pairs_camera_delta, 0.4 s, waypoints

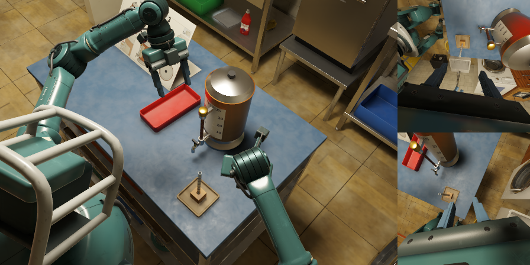R 114 102 889, 5 18 98, 98 17 -9, 40. L -67 -127 960, 20 82 54, 83 -43 35, 74. Base. Camera 1120, 3 -57 -82

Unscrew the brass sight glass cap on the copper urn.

R: position x=+0 y=+0 z=+0 rotation rx=+0.4 ry=+0.0 rz=+0.7 | L: position x=+15 y=+3 z=+21 rotation rx=+5.2 ry=+14.8 rz=+16.6 grip=-1 | base forward=+0 left=+0 turn_left=+0.0
